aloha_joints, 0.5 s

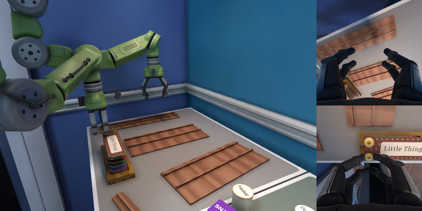R joints -61 -39 73 73 129 136 -84, 235 84 93, 0 0 -100, 7 -100 0, 14, tips 18 -15 146, 18 14 146, -18 6 143, -18 -6 143. L joints 12 -9 74 42 129 136 -83, 515 287 140, 0 0 -100, 94 -35 0, 67, tips 18 42 147, 18 -42 146, -18 -42 147, -18 42 147. Torso joints 756. Base. Camera 241 -589 386, 30 90 -31, 94 -33 -5
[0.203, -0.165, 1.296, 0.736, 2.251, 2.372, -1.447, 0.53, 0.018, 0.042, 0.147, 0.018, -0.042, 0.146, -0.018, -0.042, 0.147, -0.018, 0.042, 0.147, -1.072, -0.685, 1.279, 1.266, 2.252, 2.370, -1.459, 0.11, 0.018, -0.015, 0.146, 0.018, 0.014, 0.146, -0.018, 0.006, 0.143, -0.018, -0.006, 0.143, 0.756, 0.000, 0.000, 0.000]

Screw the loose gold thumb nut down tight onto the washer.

[0.203, -0.164, 1.296, 0.736, 2.251, 2.372, -1.447, 0.54, 0.019, 0.041, 0.147, 0.018, -0.042, 0.146, -0.018, -0.042, 0.147, -0.018, 0.042, 0.146, -1.079, -0.670, 1.255, 1.282, 2.244, 2.373, -1.360, 0.00, 0.018, -0.001, 0.140, 0.018, -0.005, 0.138, -0.018, -0.003, 0.139, -0.018, 0.004, 0.138, 0.756, 0.000, 0.000, 0.000]
